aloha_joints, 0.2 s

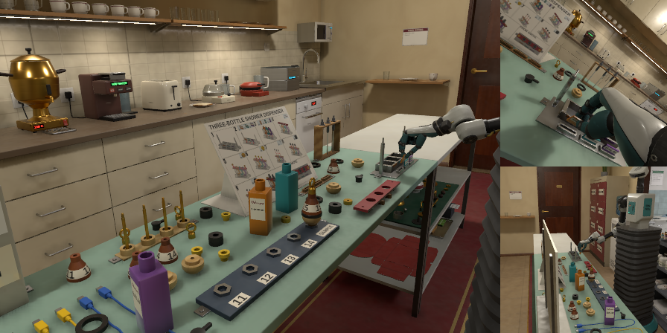R joints -28 28 102 -16 -23 54, 365 -383 79, 35 -2 -94, 90 -26 34, 0, tips 15 39 124, 24 53 126, 7 54 125, -10 42 56, -22 41 51. Torso joints 459. Base. Camera 371 1077 459, 38 -88 -29, -92 -39 -3
[-0.482, 0.487, 1.788, -0.282, -0.402, 0.941, 0.00, 0.015, 0.039, 0.124, 0.024, 0.053, 0.126, 0.007, 0.054, 0.125, -0.010, 0.042, 0.056, -0.022, 0.041, 0.051, 0.459, 0.000, 0.000, 0.000]

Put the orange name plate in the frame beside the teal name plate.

[-0.460, 0.455, 1.721, -0.310, -0.352, 0.938, 0.00, 0.017, 0.054, 0.119, 0.022, 0.045, 0.122, 0.006, 0.048, 0.123, -0.011, 0.041, 0.057, -0.021, 0.041, 0.051, 0.459, 0.000, 0.000, 0.000]
